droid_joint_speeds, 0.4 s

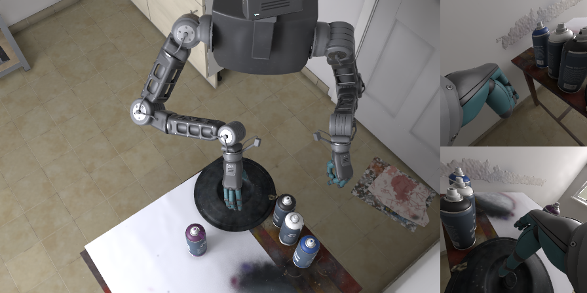R joints 35 30 -58 123 11 -87 80, 478 -27 127, 11 26 -96, 98 -17 7, 96, tips 15 -12 123, 21 106 124, 4 106 125, -13 107 122. L joints -15 20 2 142 6 -87 43, 412 276 121, 13 -19 -97, -89 -45 -4, 0, tips 21 -44 80, 18 -46 124, 6 -44 74, -10 -40 66. Torso joints 336. Camera 1129 -29 1599, -49 -5 -87, -9 100 -1

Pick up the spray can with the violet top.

[-0.36, 0.53, 0.33, 0.22, 0.01, 0.70, 0.36, 0.00, 0.000, 0.000, 0.000, 0.000, 0.000, 0.000, 0.000, 0.000, 0.000, 0.000, 0.000, 0.000, 0.50, 0.04, -0.12, -0.15, 0.50, 0.10, -0.24, 1.00, 0.000, 0.000, 0.000, 0.001, 0.003, 0.001, 0.000, 0.000, 0.000, 0.000, 0.000, 0.000, 0.000]
